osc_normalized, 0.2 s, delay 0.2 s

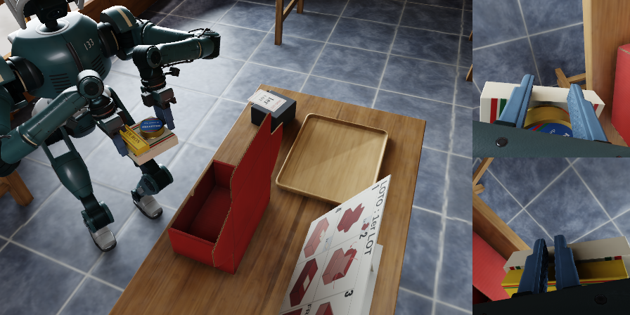R 468 -60 147, 25 4 -97, -97 7 -25, 9. L 461 96 147, 24 -5 -97, 97 1 24, 38. Base. Camera 1296 -336 925, -54 45 -71, 67 74 -4

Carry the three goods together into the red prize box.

[0.000, 0.000, 0.000, 0.000, 0.000, 0.000, 0.82, 0.000, 0.000, 0.000, 0.000, 0.000, 0.000, 0.30, 0.003, -0.006, 0.004]
